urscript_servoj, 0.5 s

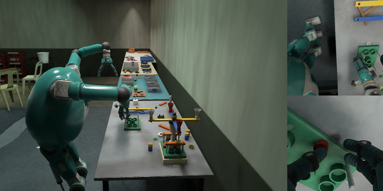R joints 94 24 -80 92 82 -83 -33, 414 53 854, 1 0 -100, -51 86 0, 23, tips 0 -20 145, 12 20 147, -12 20 147. L joints 113 112 -74 120 -53 96 23, 316 347 1133, 1 -20 -98, 97 -25 6, 126, tips 0 75 145, 12 -74 147, -12 -74 147. Torso joints 464. Base. Camera 223 -1492 1506, 20 94 -29, 98 -21 1
servoj([1.6360, 0.4257, -1.3881, 1.6008, 1.4301, -1.4448, -0.5843]) # right
rq_move(208) # right
set_thumb([0.000, -0.020, 0.145]) # right
set_index([0.012, 0.020, 0.147]) # right
set_middle([-0.012, 0.020, 0.147]) # right
servoj([1.9670, 1.9582, -1.2992, 2.1002, -0.9332, 1.6713, 0.3938]) # left
rq_move(0) # left
set_thumb([0.000, 0.075, 0.145]) # left
set_index([0.012, -0.074, 0.147]) # left
set_middle([-0.012, -0.074, 0.147]) # left
set_torso([0.464])
set_base([0.000, 0.000, 0.0000])

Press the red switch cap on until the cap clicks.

servoj([1.6191, 0.4167, -1.3997, 1.5860, 1.4121, -1.4300, -0.5921]) # right
rq_move(205) # right
set_thumb([0.000, -0.021, 0.145]) # right
set_index([0.012, 0.019, 0.147]) # right
set_middle([-0.012, 0.021, 0.147]) # right
servoj([1.9678, 1.9574, -1.2986, 2.0954, -0.9334, 1.6729, 0.3911]) # left
set_base([0.000, 0.000, 0.0001])
